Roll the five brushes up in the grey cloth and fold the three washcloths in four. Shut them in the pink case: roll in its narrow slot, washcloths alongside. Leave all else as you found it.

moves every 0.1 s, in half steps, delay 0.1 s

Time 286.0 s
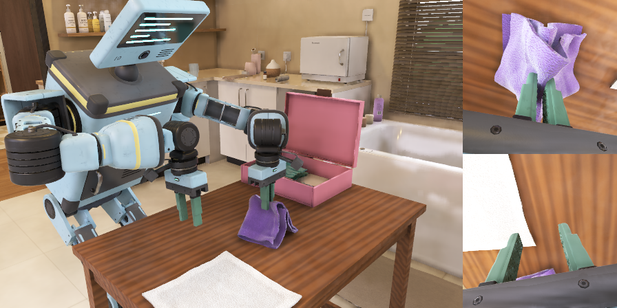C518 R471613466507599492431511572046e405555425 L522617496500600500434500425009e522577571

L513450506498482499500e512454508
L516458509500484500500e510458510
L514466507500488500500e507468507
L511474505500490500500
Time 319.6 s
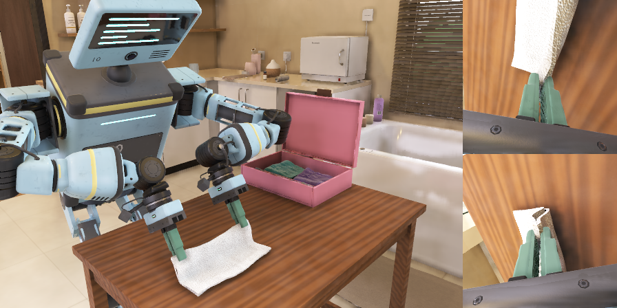C518 R467627447537584461442554561004e380564432 L504627483537585462441553561004e533579562

R476532525497500498500 L476530525497500498500
R477528523497500498500 L478526521497500498500
R481524521 L481524521
R484518516498500499500 L486518517498500499500
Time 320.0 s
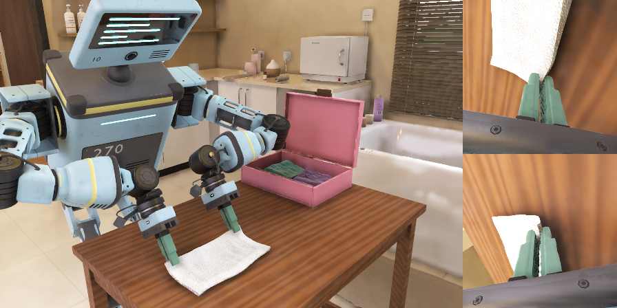C518 R461634452538583459442556560004e378569432 L499634488539583460442556560005e532584564

R489512512 L489512512
R494506505 L493506507
hold
hold
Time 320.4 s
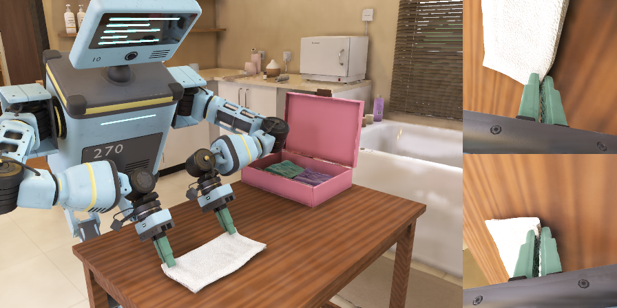C518 R459637454539582459443557559004e378572432 L496636490539583459443556559005e532586565

hold
R500498500500500500511 L500498500500500500511
R499498502
R499498502 L500498500
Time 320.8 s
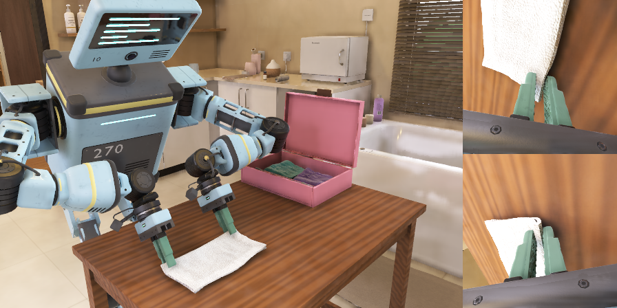C518 R459636455539582459443557559015e378572432 L496636491539583459443556559016e532586564

hold
hold
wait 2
R492484509503500502505 L492484509503500502505e503486495
R484468516507500507512 L484468516507498507514
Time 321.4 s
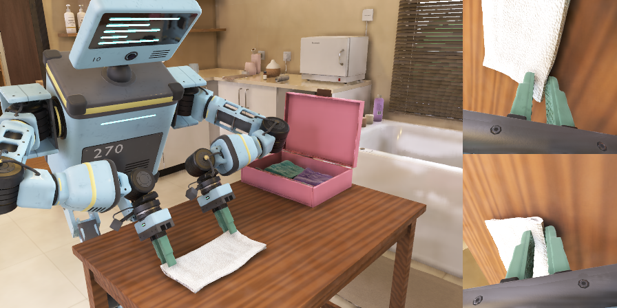C518 R459636455539583459443556560015e378571432 L496636491539583460442556559016e532586564

R481460506514500512500 L483458510513494516500
R481460496517500517504 L486460503516490523505
R481462489517500514500 L489466495514484522500
R480468486514500512500 L490476493509478518504
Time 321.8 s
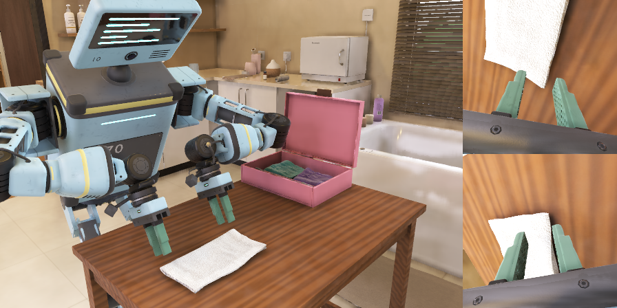C518 R454628456530590468438544564031e375566431 L493627492530590469433543560035e532581562

R479470485510500510500e477470494 L490482490506472516500
R477470484509500508505 L491486489504470515504
R475472483509500508500 L493486485504470512500
R475474480509500508500 L494488484504470512504
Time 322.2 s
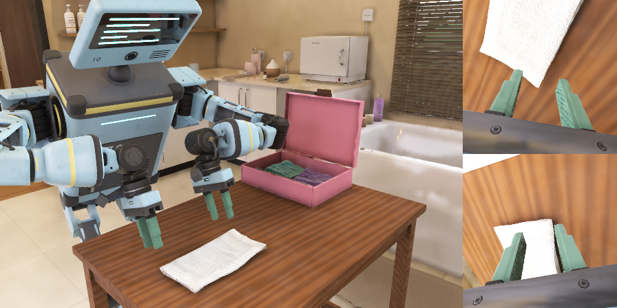C518 R449620452523594475435534568036e368559429 L491623490524595480416530544043e530581556

R473474479509500508500 L494490481503470514500e490496476
R472474478509500508504 L496490478503470514503e491484474
R470478477509500508500 L495490475503470514500e490488476
R468480476509500508503 L495492475504470515504e487496476
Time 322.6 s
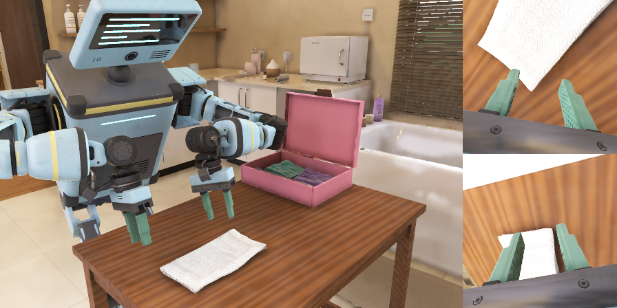C518 R444615448518596481433526569040e363556429 L490621486518597486406522527050e529580553

R467484474509500508500 L497496473505470513500e490490476
R467484474507500507500 L499496470504470512503e493480475
R468488476507500507500 L496496471502472511500e492486477
R472492478507502507500 L497498473502476511500e491496484
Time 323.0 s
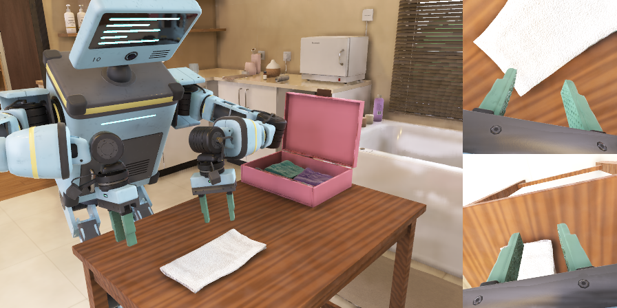C518 R437612442513598487432518571043e356554429 L489620480511599492401511505057e527577547

R476496481 L498498479502482508500e490502486
R482498487503500502503 L500500483501486506500
R489500495
L499500497
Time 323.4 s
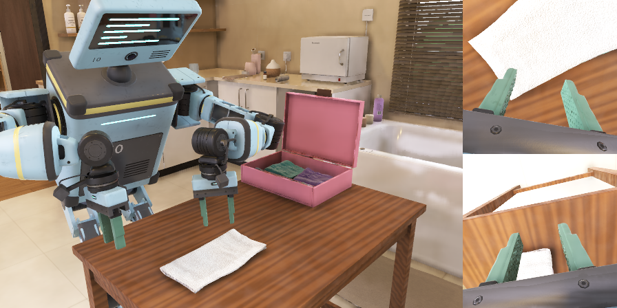C518 R432611439510599490432514572046e351554429 L488620476506600495400506493057e525577544

hold
hold
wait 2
L499500494501492503503
L499502487501484503500
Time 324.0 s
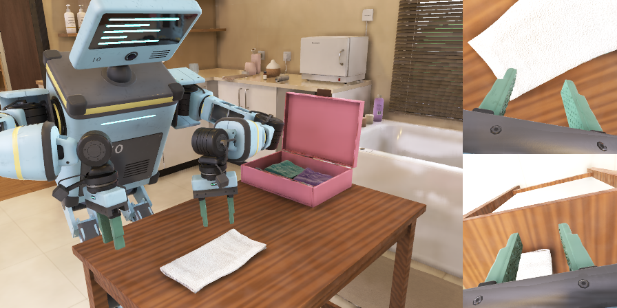C518 R432611439510599490432514572046e351554429 L488620476506600494400505492057e524577544

L496504481503474502500
L496508478503468502500
L495512475502466504500
L495514475502466504503
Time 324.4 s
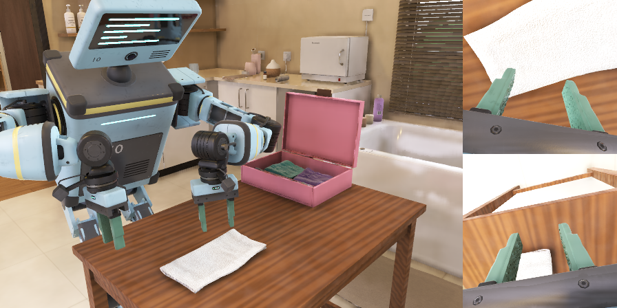C518 R432611439510599490432514572046e351554429 L488621471504600497404504473060e522578540

L496518478502466504500
L495522479501466503500
L496528481501466503500
L496530481502468504500
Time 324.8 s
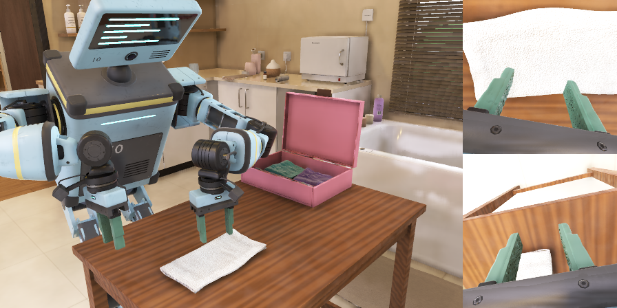C518 R432611439509599490432514572046e351554429 L487625466502600499414501449063e518581537

L497536483502470504500
L496540485501474503500e486514493
L498544489500480500500
L498540492498484499500
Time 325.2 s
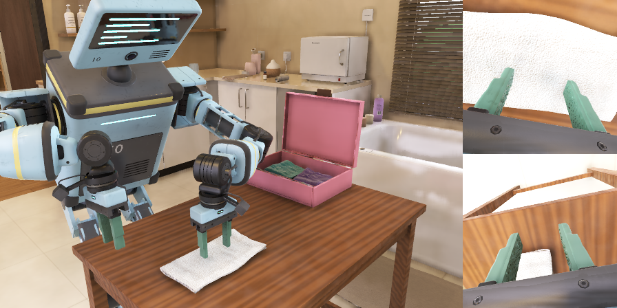C518 R432611439510599490432514572046e351553429 L486633463499600501427500432063e514585534

L499524494
hold
L500500500500500500500
hold
L500502500
L500504500
L500506500
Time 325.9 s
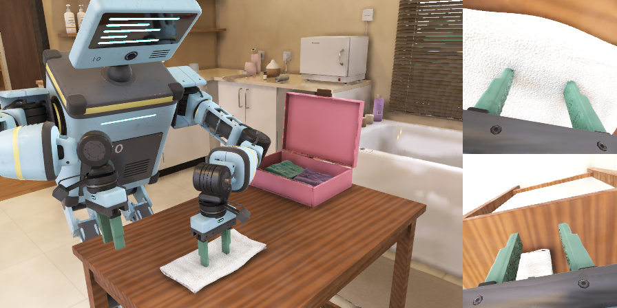C518 R432611439510599490432514572046e351553429 L486638462500600501430500428063e513587534

L500506500
L500506500
L500508500
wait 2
R501500498 L500506500500500500490
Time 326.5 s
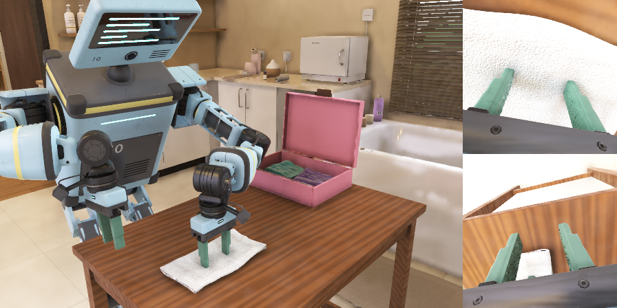C518 R432611439510599490432514572046e351553429 L486638462500600501430500428062e512587534

L500508500500500500490
hold
hold
L502508501502500501490
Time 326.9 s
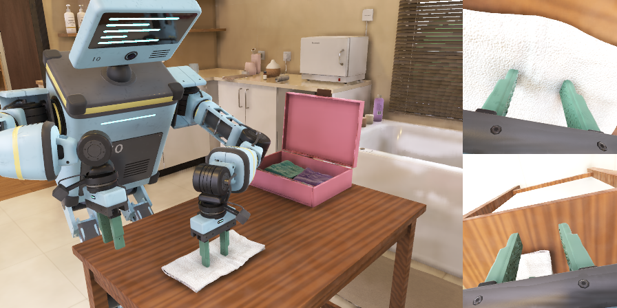C518 R432611439510599490432514572046e351553429 L486638462500600500430500428053e512587534

L502508501502500501490
hold
L499506502500500500500
L499508502500500500490
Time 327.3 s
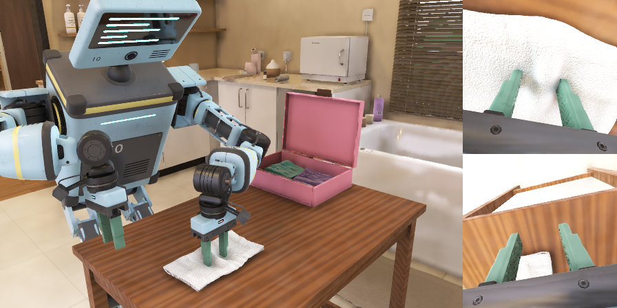C518 R432611439510599490432514572046e351553429 L486638462500600501430500428044e512587534

L502508501
hold
hold
L502508501500500500492
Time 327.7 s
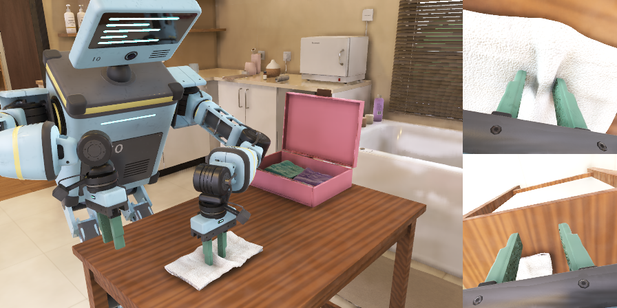C518 R432611439510599490432514572046e351553429 L486638462500600500430500428034e512587534

hold
L499508502500500500490
L499508502502500501490
L502508501502500501490
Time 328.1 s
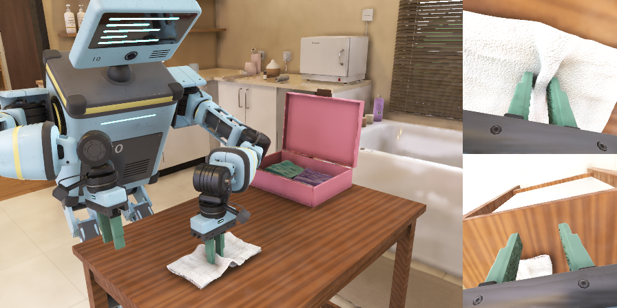C518 R432611439510599490432514572046e351553429 L486638462500600500430500428019e513587534

L502508501501500498490
L503508502501500498493
L503508502500500500493
L503508502502500501494
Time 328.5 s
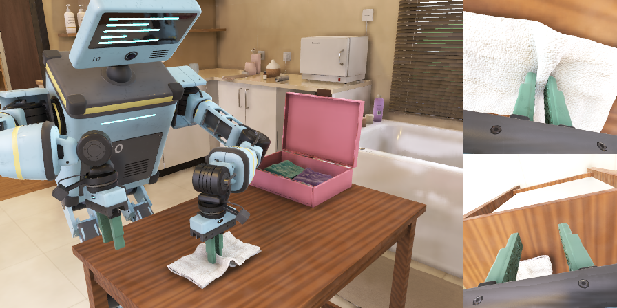C518 R432611439510599490432514572046e351553429 L486638462500600500430500428012e512587534

L502508504503500499494
L503508502501500498494
hold
hold
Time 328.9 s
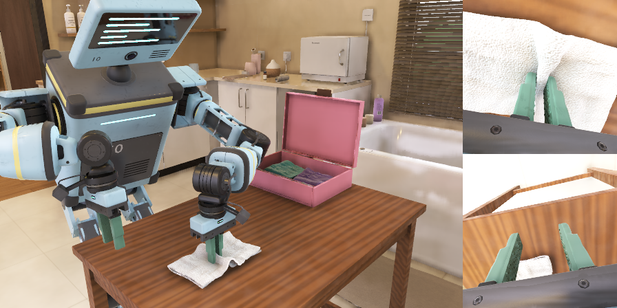C518 R432611439510599490432514572046e351553429 L486638462500600500430500428011e512587534

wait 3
L502496504
L503482502
L503466502
L502452501
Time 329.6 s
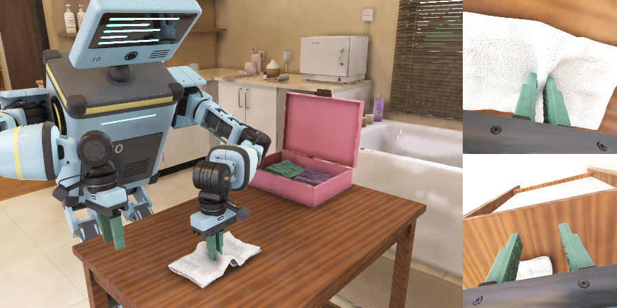C518 R432611439509599490432514572046e351553429 L486635462500600501430500428010e513587534

L502444501500498500500
L502442501
L503444502500498500500
L504446501500498500500e508468496
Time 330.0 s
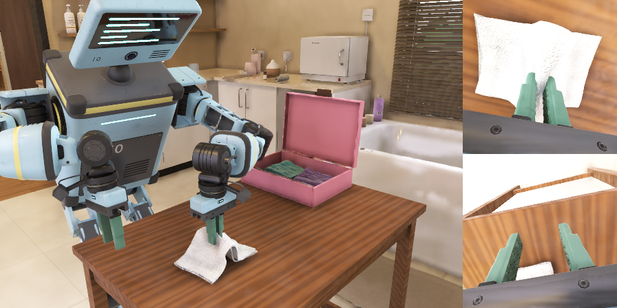C518 R432611439510599490432514572046e351553429 L486624463500600500431500428010e514582533

L508448503500496500500e513462499
L511448505500494500500e518452503
L518450510498492499500e525442510
L527452514498490499500e526448515
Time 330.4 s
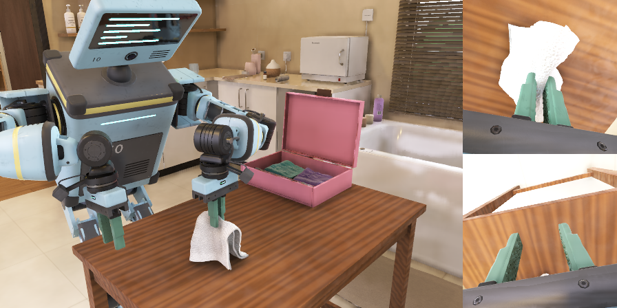C518 R432611439510599490432514572046e351554429 L488612463500600500433500425010e517574533

L531462519500490500500
L531472522500490500500
L536478525498488499500e526478530
L539482527498488499500e529468535
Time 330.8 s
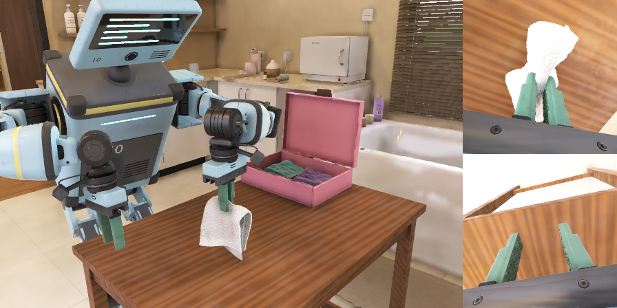C518 R432611439510599490432514572046e351554429 L495605468501600499439500421010e522567537

L538486529498488499500
L534492528500490500500
L528496522500492500500
L520498516
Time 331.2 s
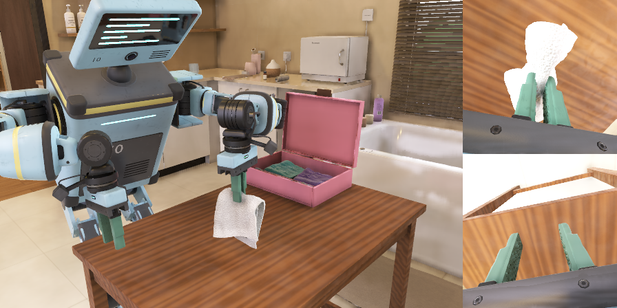C518 R432611439510599490432514572046e351554429 L503602474502600498446499416010e528563545

L512500508
L505500503500498500500
hold
hold
